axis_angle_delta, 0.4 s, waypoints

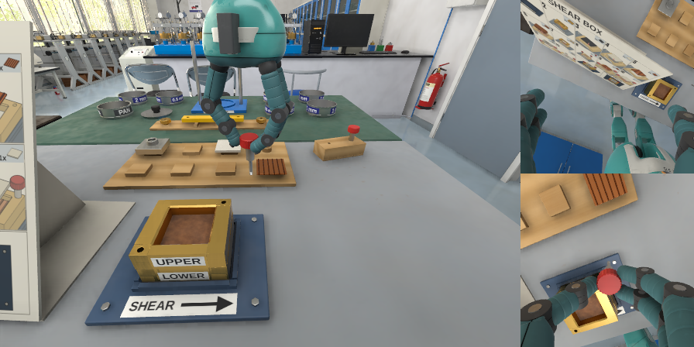R 445 -137 138, 0 0 -100, -66 -75 0, 18, tips 0 -17 145, 12 18 146, -12 16 146. L 504 206 425, 0 0 -100, 0 -100 0, 126, tips 0 75 145, 12 -74 147, -12 -74 147. Base. Head -25 33. Camera 189 -37 258, 76 -35 -54, -42 -91 0

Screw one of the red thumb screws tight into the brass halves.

right position: -2.2 4.9 -0.7; rotation: 0.00 -0.01 1.00 13.9; gripper: 0.3; thumb: 0.0 0.5 -0.1; index: 0.0 -0.5 -0.2; middle: 0.0 -0.3 -0.1
left position: 0.0 0.0 0.0
